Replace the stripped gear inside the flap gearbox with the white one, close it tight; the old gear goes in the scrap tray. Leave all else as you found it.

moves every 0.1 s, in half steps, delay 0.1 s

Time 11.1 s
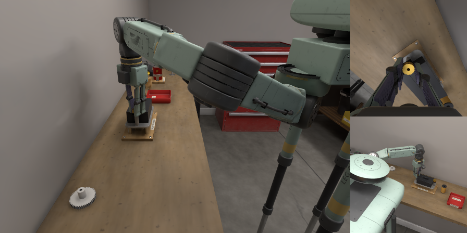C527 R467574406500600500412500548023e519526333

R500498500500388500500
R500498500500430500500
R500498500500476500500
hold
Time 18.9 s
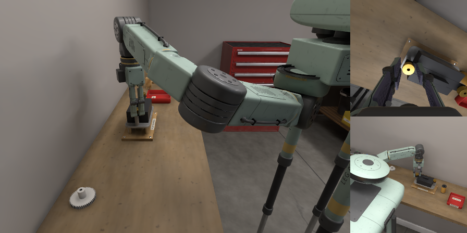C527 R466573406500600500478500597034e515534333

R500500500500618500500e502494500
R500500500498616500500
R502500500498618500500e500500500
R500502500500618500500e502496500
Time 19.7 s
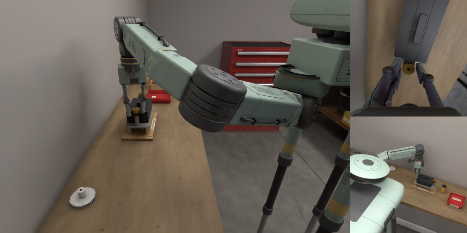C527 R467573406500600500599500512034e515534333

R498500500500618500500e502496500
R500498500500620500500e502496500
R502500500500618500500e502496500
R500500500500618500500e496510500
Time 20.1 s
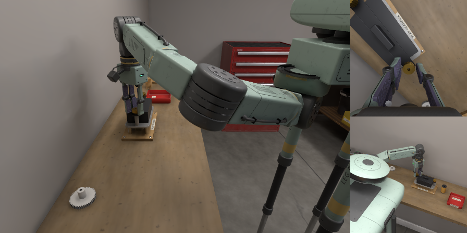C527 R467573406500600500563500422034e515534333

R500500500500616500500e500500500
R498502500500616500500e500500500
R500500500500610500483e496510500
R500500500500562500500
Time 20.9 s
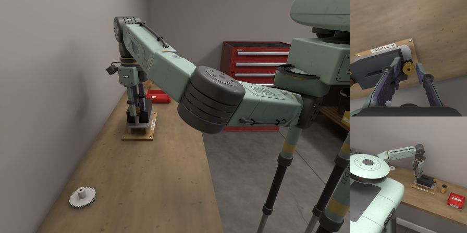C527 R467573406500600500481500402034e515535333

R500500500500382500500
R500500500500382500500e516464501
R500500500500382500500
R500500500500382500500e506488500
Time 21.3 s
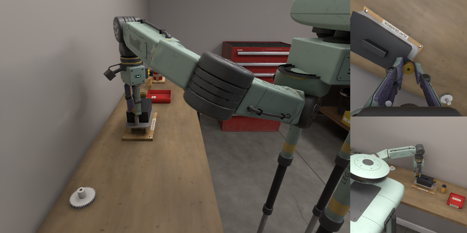C527 R467573406500600500562500422024e518528333

R500500500500384500500
R500500500500384500504e498504500
R500500500500382500500
R500500500500384500500e500498502
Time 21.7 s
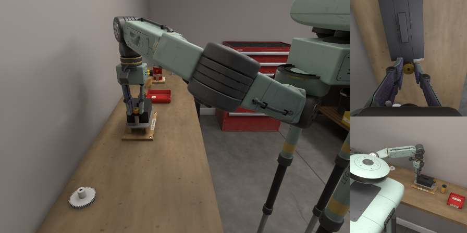C527 R467573406500600500600500500024e519526333

R498500500500382500500
R498500500500384500500e498504500
R498500500500382500500
R498500500500382500500e496504502
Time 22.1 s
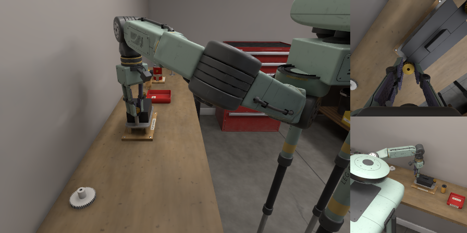C527 R467573406500600500565500576024e519526333

R500500500500384500500
R500500500500382500500e496506500
R500500500500382500500
R500500500500384500500e500498502
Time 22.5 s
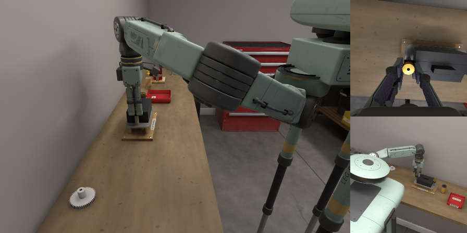C527 R467573406500600500481500598024e519526333

R500500498500380500500e500500500
R500500498500384500500e500500500
R500500498500384500500e500500500
R500500500500384500500
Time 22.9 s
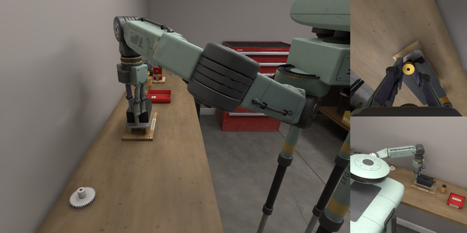C527 R467573406500600500412500547024e519526333

R500500500500390500500
R500500500500432500500
R500500500500478500500
R500500500500496500500
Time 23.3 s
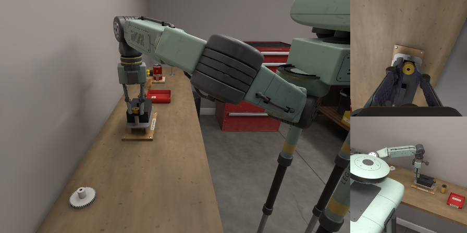C527 R466573406500600500403500477024e520523334

hold
R500500500500508500510
R500500500500550500500e496512496
R500500500500594500500
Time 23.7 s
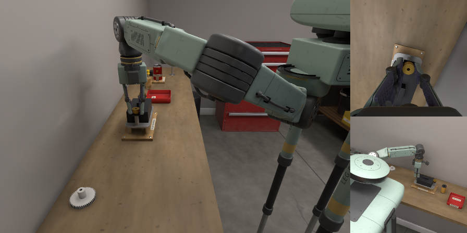C527 R466573406500600500403500477024e520523334

R500500500500612500500e486534495
R500500500500616500500
R500500500500620500500e486534499
R500502500500618500500
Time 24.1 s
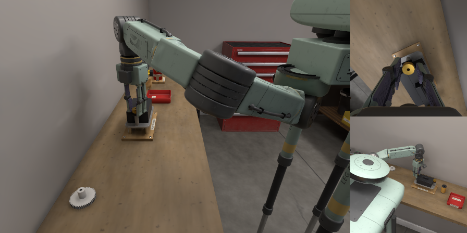C527 R467573406500600500415500553034e517530333

R500500500498620500500e486530503
R500500500498618500500e498500502
R500500500500616500500e502494500
R500500500500616500500e502496500
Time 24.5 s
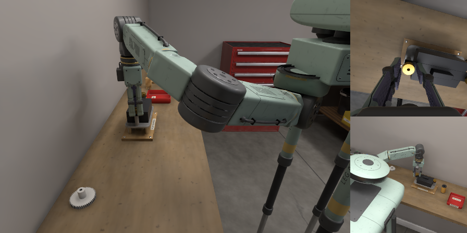C527 R466573406500600500489500599034e515534333

R500500500500620500500e500500500
R500500500500620500500e496508500
R500500500500620500500e500498500
R500500500500618500500e498502502
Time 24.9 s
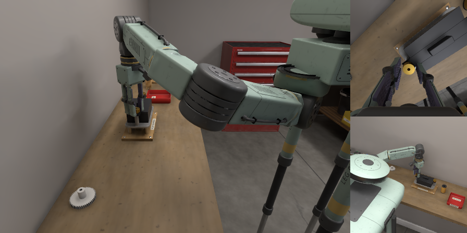C527 R467573406500600500570500571034e515535333

R500500500500618500500e500500500
R500500500500618500500e502496500
R500500500500618500500e500500500
R500500500500620500500e502494500
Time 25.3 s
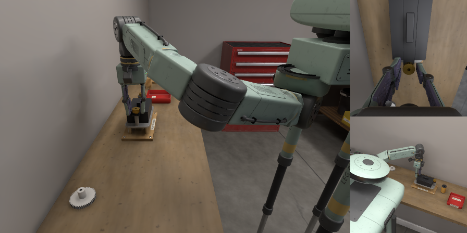C527 R467573406500600500598500479034e515535333

R500500500500616500500e500502500
R500500500500618500500e500500500
R500500500500618500500e500498500
R500500500500620502500e496510500
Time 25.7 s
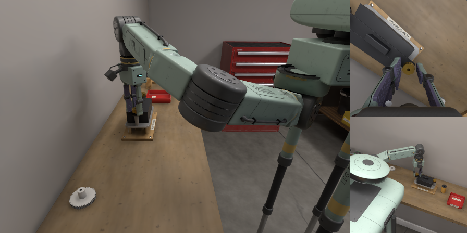C527 R467573406500600500555500417034e515534333

R500500500500618500500e502500498
R500500500500608500483e502496500
R500498500500564500500
R500502500500506500500
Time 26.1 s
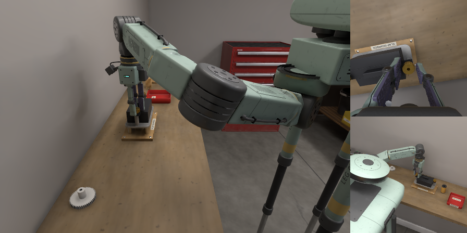C527 R467573406500600500471500404033e515534333

R500500500500446500500e506484500
R500500500500404500500e512470499
R500500500500386500500
R500500500500382500500e516464501
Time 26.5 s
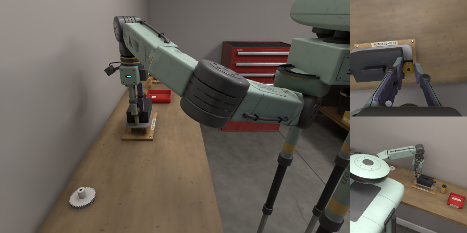C527 R467573406500600500512500401024e517530333

R500500500500384500504
R500500500500384500500e506486502
R500500500500382500500
R500500500500382500500e498504500
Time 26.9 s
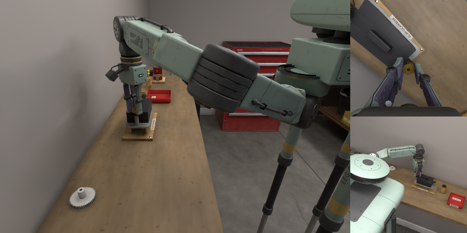C527 R467573406500600500578500437024e519526333

R500500500500384500500
R500500500500382500500e500500500
R500500500500382500500
R500500500500384500500e498502500
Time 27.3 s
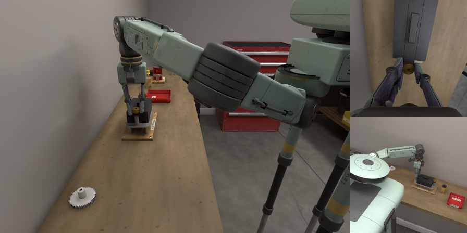C527 R467573406500600500598500522024e519526333

R500500500500382500500
R500500500500384500500e498504500
R500500500500384500500e498506500
R500500500500382500500e498506500
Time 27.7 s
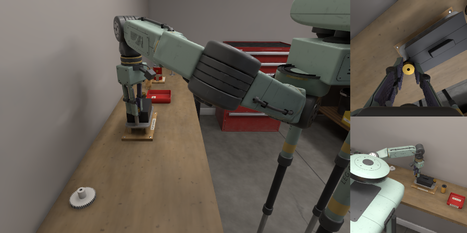C527 R467573406500600500546500589024e519525333

R500500500500384500500
R500500500500384500500e502494500
R500500500500384500500e498504498
R500500500500384500500
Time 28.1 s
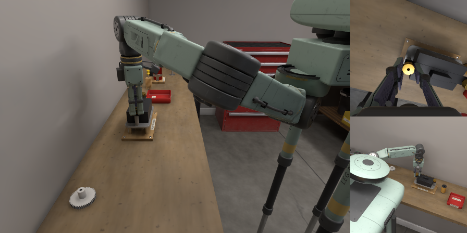C527 R467573406500600500460500592024e519525334

R500500500500384500500e500502500
R500500500500382500500
R500500500500382500500e504490502
R500500500500392500500e502496500
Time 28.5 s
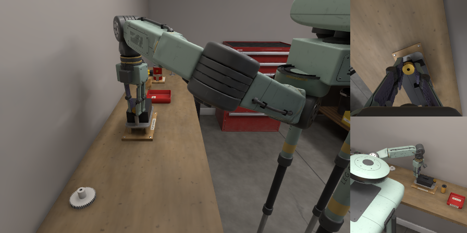C527 R466573406500600500404500526024e519525334

R500500500500434500500
R500500500500478500500
R500500500500496500500
hold
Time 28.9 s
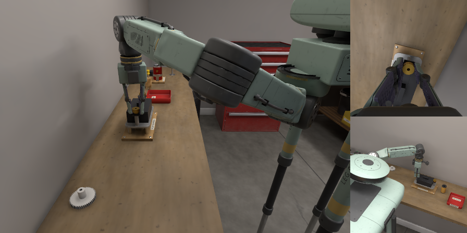C527 R467573406500600500403500476024e520524334

R500500500500508500510
R500500500500548500500
R500500500500590500500
R500502500500608500500e486532497
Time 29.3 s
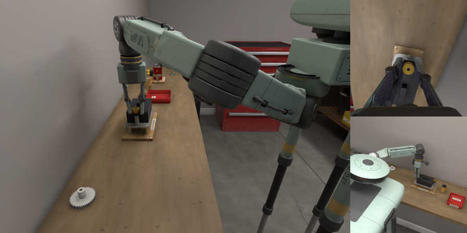C527 R467573406500600500400500490029e519526334

R500502500500612500500
R500500500500610500500e486532501
R500500500500612500500
R500500502500612500500e496506502
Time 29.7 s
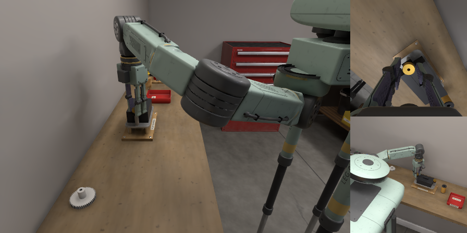C527 R467573406500600500426500567034e516533333

R500500500500610500500e502490502
R500498500500610500500e500500500
R500500500500614500500e502496500
R500502500500612500500e500500500
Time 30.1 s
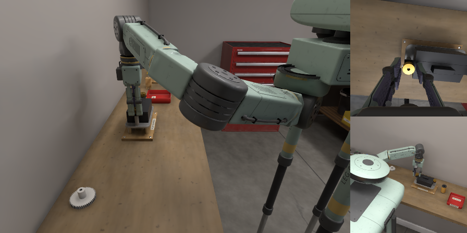C527 R467573406500600500501500600034e515534333

R500500500500614500500e500498500
R500500500500612500500e500498500
R500500500500612500500e498506500
R500500500500612500500e502496500
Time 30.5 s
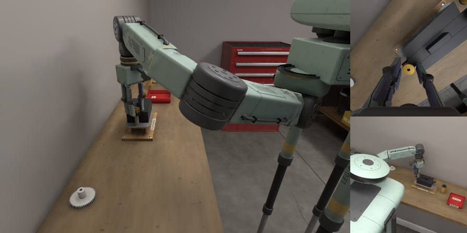C527 R466573406500600500575500566034e515534333

R500500500500612500500e502496500
R500498500500610502500e500502500
R500500500500612500500e502500498
R500500500500610500500e498506500
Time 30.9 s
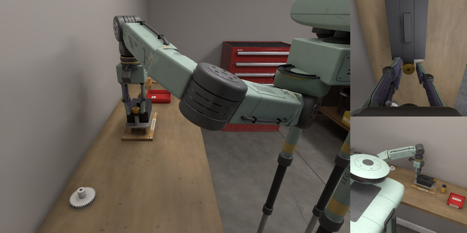C527 R467573406500600500599500486034e515534333

R500500500500610500500e498504500
R500502500500614500500e500498500
R500500500500614500500e498504500
R500500500500612500500e502496500
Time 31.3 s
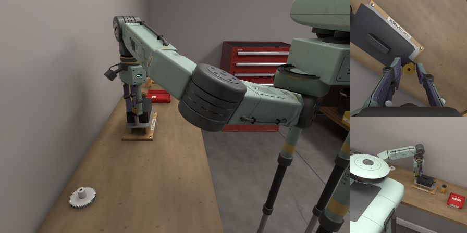C527 R466573406500600500556500417034e515534333

R500500500500602500483e502496500
R500498500500558502500
R500500500500506500500
R500500498500450500500e506486500
